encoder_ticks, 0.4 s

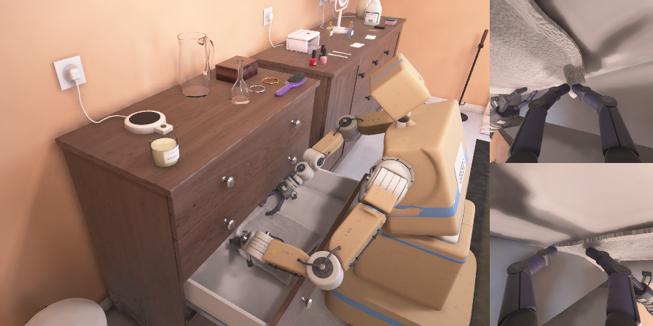R joints 97 -7 -118 59 -8 -12 8, 585 136 15, 43 65 -63, -82 58 3, 46, tips 0 -31 146, 0 31 147. L joints 39 55 -14 86 -52 2 -48, 563 369 42, 58 -51 -63, 66 75 0, 2, tips 0 9 147, 0 -9 149. Torso joints 16. Camera 28 1172 1020, 45 -70 -55, -84 -54 1
3152,1967,704,2714,1953,1912,2144,46,0,-31,146,0,31,147,2491,2675,1890,3030,1462,2066,1499,2,0,9,147,0,-9,149,16

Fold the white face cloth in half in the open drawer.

3147,1962,699,2714,1956,1893,2139,46,0,-31,146,0,31,147,2491,2675,1891,3029,1461,2067,1499,0,0,-3,143,0,8,141,16
